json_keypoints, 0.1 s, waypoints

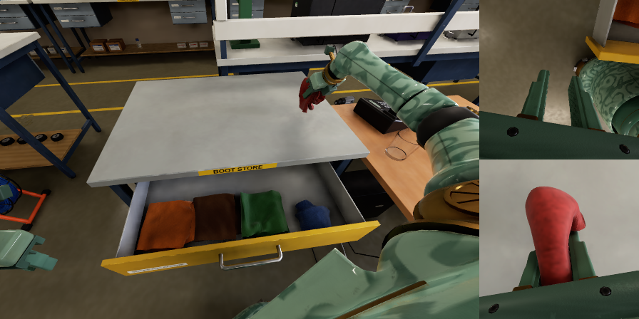R 601 -614 895, 56 -11 -82, -19 -98 0, 21. L 457 252 854, 1 0 -100, -50 -86 0, 24. Base. Head -31 49. Camera 182 -41 1259, 56 -34 -75, -52 -85 0
{"right": {"points": [533.4, -600.6, 993.5, 604.7, -593.9, 895.1, 596.8, -634.3, 895.2]}, "left": {"points": [456.2, 251.4, 974.4, 446.1, 232.5, 854.3, 468.2, 270.5, 854.5]}, "base": [0.0, 0.0, 0.000], "head": [-0.549, 0.849]}

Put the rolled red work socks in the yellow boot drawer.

{"right": {"points": [521.5, -594.4, 1000.7, 592.9, -587.8, 902.7, 586.2, -624.4, 902.4]}, "left": {"points": [456.2, 251.3, 973.6, 446.1, 232.4, 853.5, 468.2, 270.4, 853.7]}, "base": [0.0, -0.1, 0.002], "head": [-0.543, 0.849]}
